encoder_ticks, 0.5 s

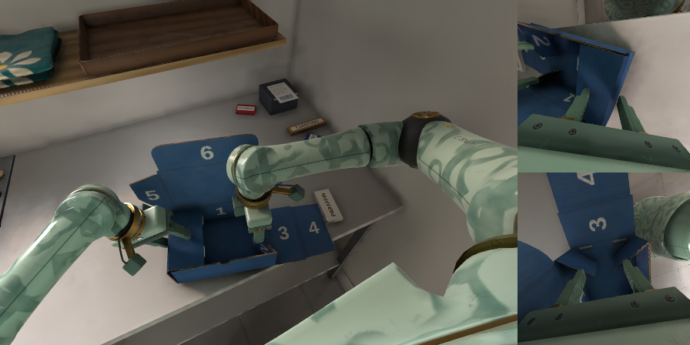R joints 62 41 -83 114 91 -104 32, 383 -159 82, 1 -1 -100, -96 28 -1, 68. L joints 45 22 -58 95 86 -93 67, 439 21 78, -1 -43 -90, 27 87 -41, 50. Torso joints 332. Base. Camera 134 -35 622, 55 -29 -78, -47 -88 0
2752,2512,1100,3348,3084,863,2412,68,2564,2296,1391,3126,3029,988,2805,50,332,0,0,2048

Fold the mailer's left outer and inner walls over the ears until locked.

2739,2511,1099,3335,3072,875,2397,69,2564,2290,1382,3132,3002,987,2822,50,331,0,0,2048
